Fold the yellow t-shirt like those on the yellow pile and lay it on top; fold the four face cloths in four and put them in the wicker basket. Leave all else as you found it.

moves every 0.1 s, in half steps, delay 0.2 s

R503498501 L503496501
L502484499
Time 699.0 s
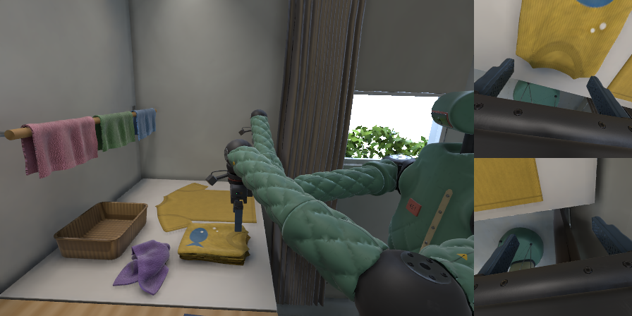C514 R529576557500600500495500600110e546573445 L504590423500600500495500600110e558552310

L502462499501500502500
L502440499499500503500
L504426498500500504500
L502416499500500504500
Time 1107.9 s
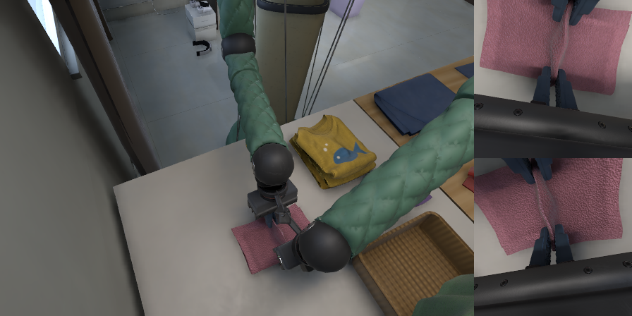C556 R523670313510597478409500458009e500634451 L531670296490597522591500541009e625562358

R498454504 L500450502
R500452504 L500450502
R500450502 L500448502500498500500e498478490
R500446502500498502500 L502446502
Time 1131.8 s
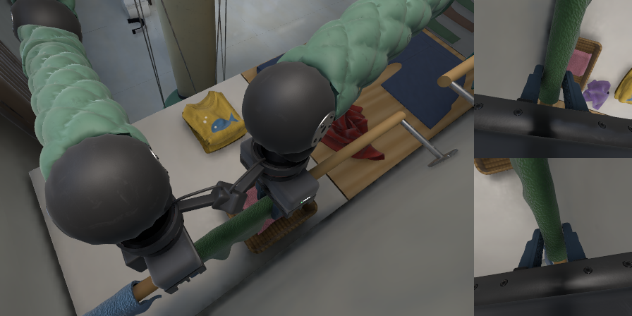C565 R488600252518596478552472419029e408585364 L520600273509598480447522582029e594550385

hold
hold
L500496502498500498508
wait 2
L498496502500500500500
hold
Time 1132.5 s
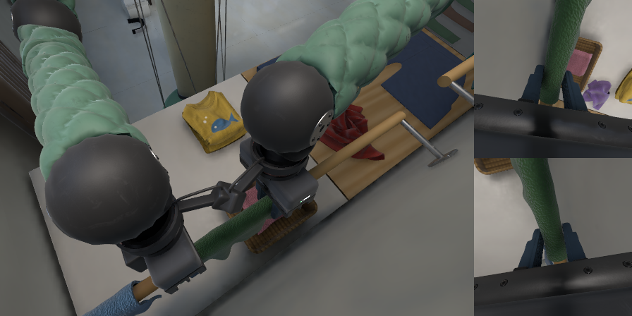C565 R488600252518596478552472419029e408585364 L520600273509597479447522582028e594550385

hold
R500492500498500500497 L497494504500500500508
R500490502 L497490504
R498486502498500498508 L497488504
R497484504498500498508 L497486504
R497482504 L497484506
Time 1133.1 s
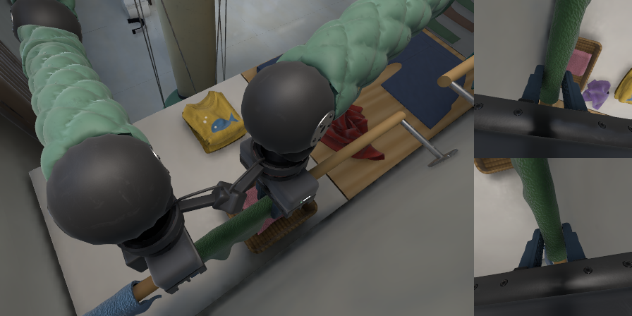C565 R488600252518596478552472419029e408585364 L520600273509598480447522582028e594550385

R497482504 L497484506
R500482502 L497484506
R500482502
R500482502 L497488504
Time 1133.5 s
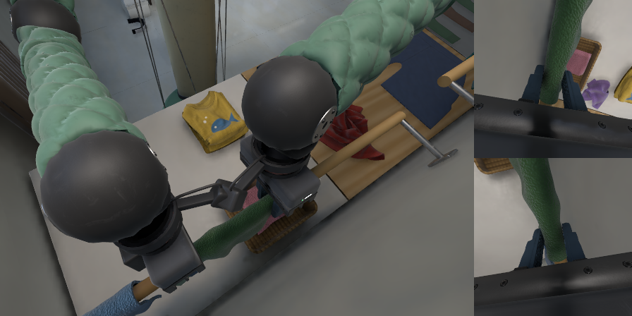C565 R488599252518596478552472419029e407585364 L520598274509598480447522582028e595549385

R498484502 L497492504500500500508
R498490502498500498508 L495494503
R498494502500500500508 L496494501500500500508
R498494502500500500500 L496494501500500500508
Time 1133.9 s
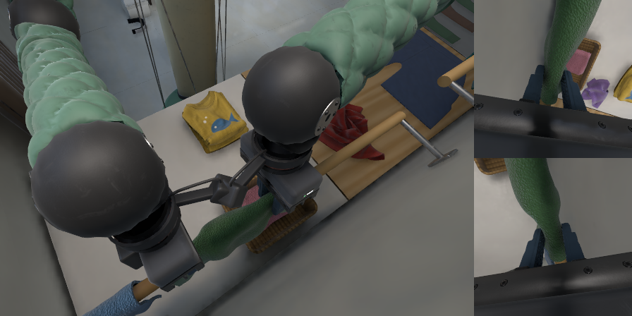C565 R488596253518596478552471419027e407585364 L520597274509598480447522582026e595549385

R498492502498500500508 L497492504500500500508
R498492502 L497492504498500500508
R498492502500500500508 L497492504498500500508
R497492504 L497494504500500498508
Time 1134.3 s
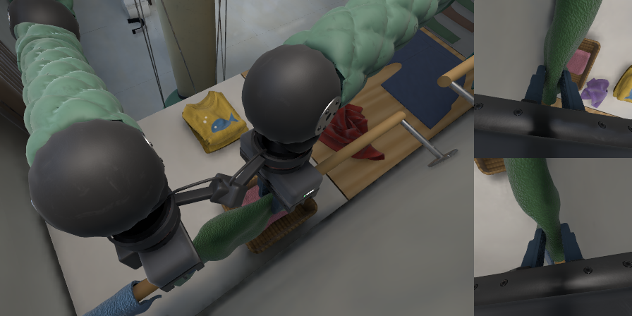C565 R488596253518596477552471419024e407584364 L520596274509598480447522582023e595549385

R497492504500500498497 L497494504500500498508
R495492503498500498500 L495492503500500500508
R495492503498500500497 L497492504500500500508
L497492504500500500508
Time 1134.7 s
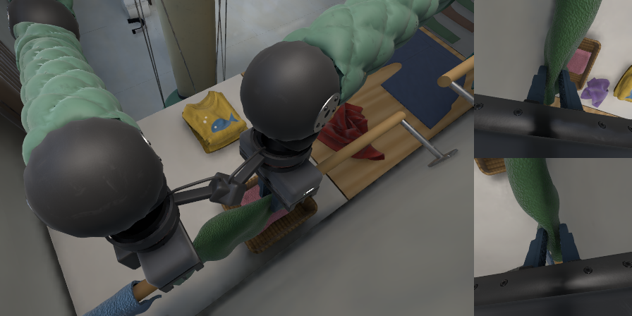C565 R488595253519596478552471419020e407584363 L520596274509597479447522582019e595548385

R497492504500500500497 L497492504500500500508
R497492504 L497492504500500500508
R497492504500500500497 L495492503500500500508
R497492504 L495492503500500500508
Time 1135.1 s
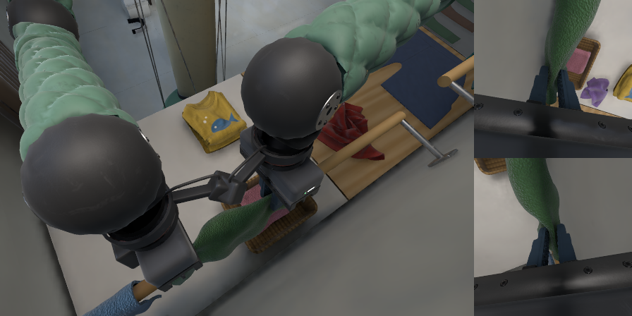C565 R487595253518596477552471419014e407584363 L520595274509597480447522582015e595548385

R497492504500500500497 L495492503500500500508
L497494504500500500508
R497496504500500498497 L498496502500500500508
L498496502500500500508
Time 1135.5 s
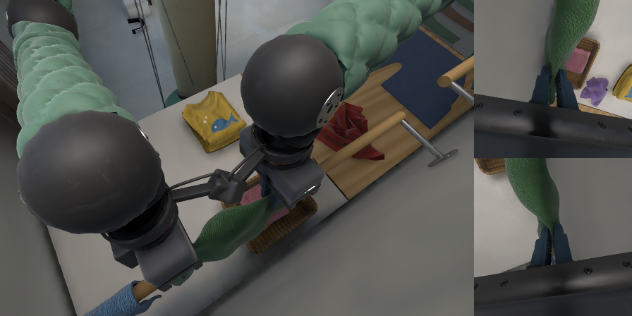C565 R487594253518596478552471419007e407584363 L520594275509598480447522582011e595548385

L497496504498500500508
L497496504498500500508
L498496502500500500508
R497496504500500500508 L496496501500500500508
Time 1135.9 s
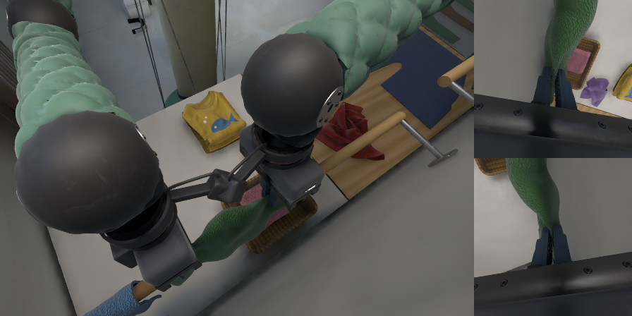C565 R487594253519596478551471419005e407584363 L520594275509597479447523582008e595548385

hold
L497496504500500500508
R495496503
hold
